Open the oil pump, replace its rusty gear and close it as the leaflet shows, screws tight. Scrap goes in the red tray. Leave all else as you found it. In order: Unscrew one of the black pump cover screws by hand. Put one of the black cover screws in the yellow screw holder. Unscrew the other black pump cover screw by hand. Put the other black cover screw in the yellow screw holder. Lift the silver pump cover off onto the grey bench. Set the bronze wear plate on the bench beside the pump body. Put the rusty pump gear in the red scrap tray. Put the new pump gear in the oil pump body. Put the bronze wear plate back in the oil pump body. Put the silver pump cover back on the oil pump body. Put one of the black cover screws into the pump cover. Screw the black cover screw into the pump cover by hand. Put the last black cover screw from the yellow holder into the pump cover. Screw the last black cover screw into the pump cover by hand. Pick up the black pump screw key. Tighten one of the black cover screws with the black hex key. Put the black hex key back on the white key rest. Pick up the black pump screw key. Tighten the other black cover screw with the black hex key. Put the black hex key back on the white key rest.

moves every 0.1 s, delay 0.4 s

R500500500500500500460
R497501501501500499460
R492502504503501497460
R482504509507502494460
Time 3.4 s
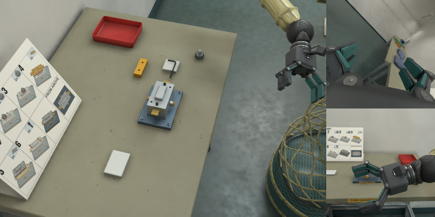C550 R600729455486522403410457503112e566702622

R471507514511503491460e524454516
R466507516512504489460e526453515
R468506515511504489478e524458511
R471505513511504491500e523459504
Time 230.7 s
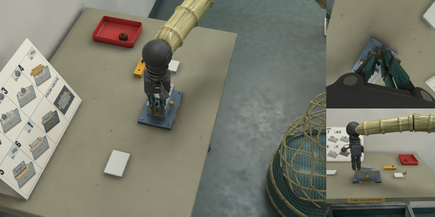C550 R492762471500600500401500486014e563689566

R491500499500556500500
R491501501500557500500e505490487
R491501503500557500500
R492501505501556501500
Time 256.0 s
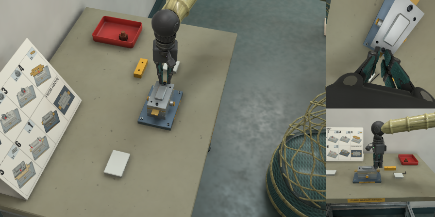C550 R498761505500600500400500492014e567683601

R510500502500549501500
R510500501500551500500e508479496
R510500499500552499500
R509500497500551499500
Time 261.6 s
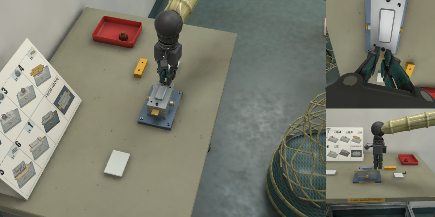C550 R500761505500600500407500537014e569679600

R497500498500479500500
R504500501500521500500
R508500502500545501500
R510500501500551500500e508480497
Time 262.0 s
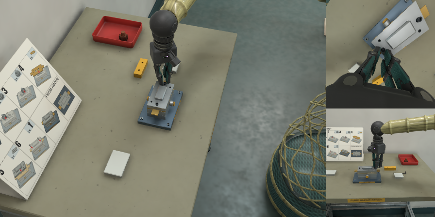C550 R496761505500600500407500462013e566687602

R510500500500552499500
R509500498500551499500
R509500496501551500500
R508500494500552500500
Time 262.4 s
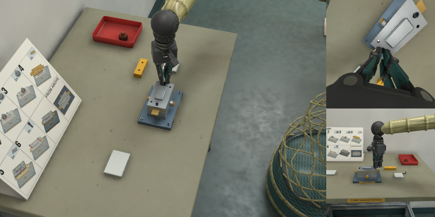C550 R498761505499600500400499493008e566686602

R507500493500553499514
R503500496500525499500
R499500503500482500500
R494500507500455500493
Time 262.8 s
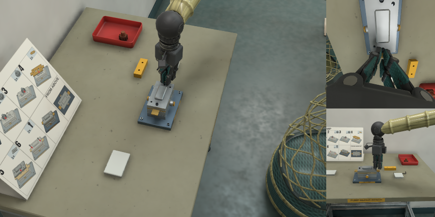C550 R502761504499600500424499565008e570678599

R492500506500448499500
R492500503500448499500
R492500502500449500500e493516506
R491500501500449500500e494514503
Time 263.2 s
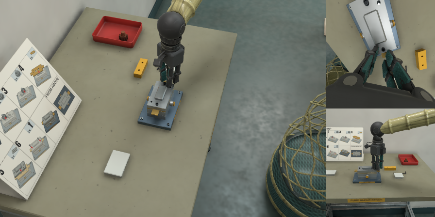C550 R502761504500600500432500573022e571675598

R491500499500449500500
R491500497500449500500
R495500498500472500486
R503500501500513500500
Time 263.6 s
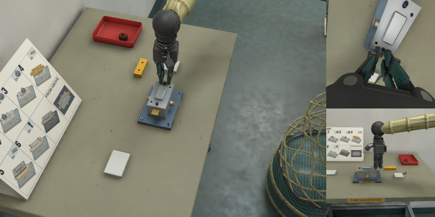C550 R499761505500600500400500503014e567683602

R508500502500541501500
R510500501500550501500
R510500499500552500500
R509500497500551499500
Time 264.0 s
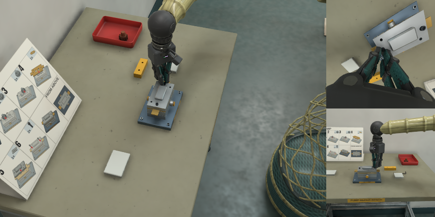C550 R496761505500600500411500455009e565689602

R509500496500551499500
R508500494500552500500
R507500493500552500500e509479485
R505500493500542500500
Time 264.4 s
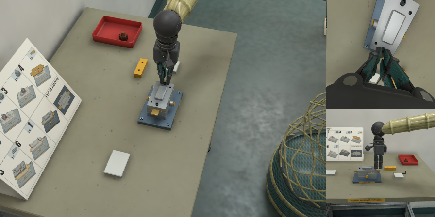C550 R500761505499600500404499528009e568682602

R502500496500522500500
hold
R500499500499501500500
hold
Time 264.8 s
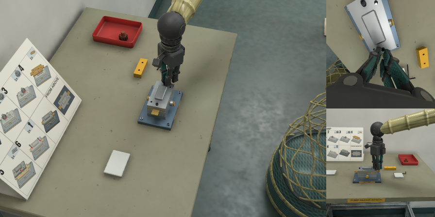C550 R503761503500600501450499586009e571674597

R500499500500500500500
R499499502500490500513
R497499505500469500500
R495499507500453500505
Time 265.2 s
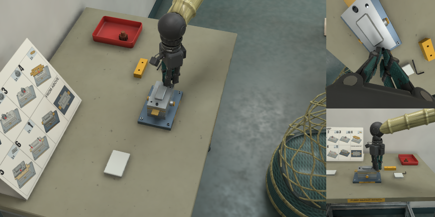C550 R503761502500600500460500592009e572672595

R493500506500448500500
R492501504500448500500
R491500502501449500500
R491500501501449500500
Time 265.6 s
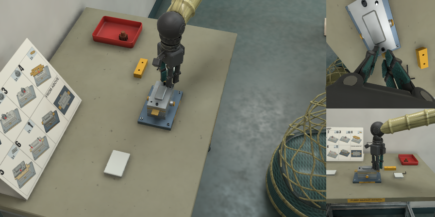C550 R502761503500600500435500576022e571674597

R491501499500449500500
R491500498500449500500
R494500498500465500486
R502500499500504500500
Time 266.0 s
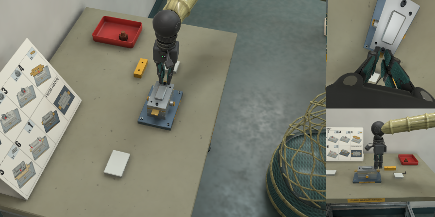C550 R499761505500600500400500507014e568683602

R507500502500537500500
R510500501500550500500
R510500500500552500500e508479497
R510500498500551500500e508478494
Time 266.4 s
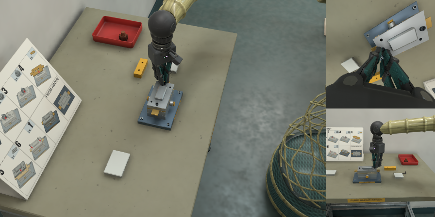C550 R496761505500600500412500453008e565690602

R509500496500551500500
R508500495500551499500
R507500493500551499500
R505500494500541500514
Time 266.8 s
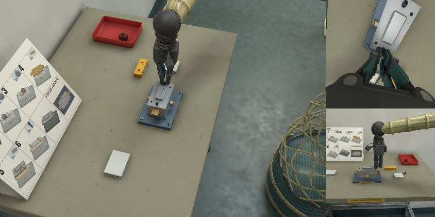C550 R500761505499600500403499524008e567683602

R501500499500504500500
R497500505500467500505
R493500507500451500500
R492500505500448499500
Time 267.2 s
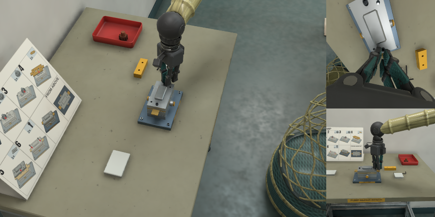C550 R503761503500600500446500584008e570675598

R492500503500448499500
R491500501500449500500
R491500500500449500500
R491500498500449500500
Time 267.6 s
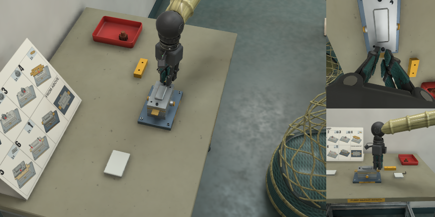C550 R501761505500600500414500551014e569678600

R492500497500454500486
R498500499500488500500
R505500502500527501500
R509500502500547501500e508481499
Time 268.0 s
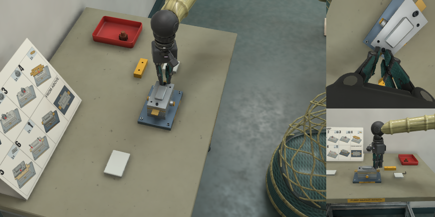C550 R497761505500600500403500476014e566687602

R510500501500551500500
R510500499500552499500
R509500498500552499500
R509500496500551499500
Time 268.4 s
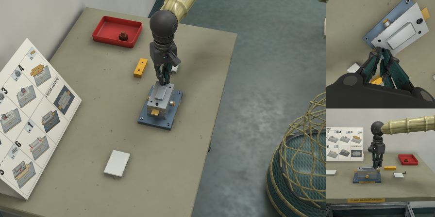C550 R497761505499600500403499477009e565688603

R508500494500551500500
R507500493500549500513
R503500497500520499500
R498500503500479499500
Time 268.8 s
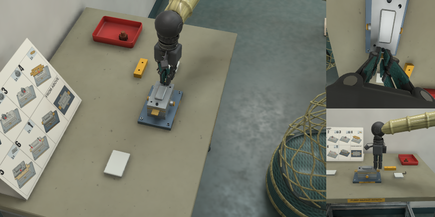C550 R501761504499600500415500552009e569680601

R494500507500455499493
R493500506500449500500
R492499504500449500500
R491500502500448500500
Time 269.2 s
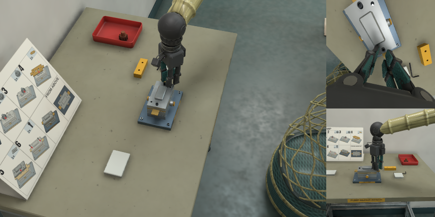C550 R503761503500600500445500584022e571674597

R491501501500449500500
R491500499500449500500
R491499497501449500500
R496500497501472500486
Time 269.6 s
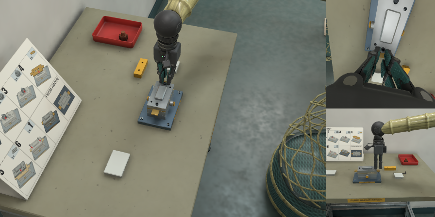C550 R499761505500600500403500523014e568682602

R503501500500513500500e503492500
R508499502500541501500
R510499502500551501500
R510499500500553500500
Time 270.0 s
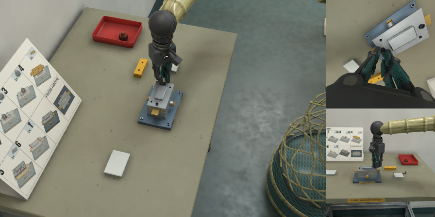C550 R496761505500600500412500452014e565690602

R510499498500552499500
R509499496500551500500
R508499495500551500500
R507499493499551500500
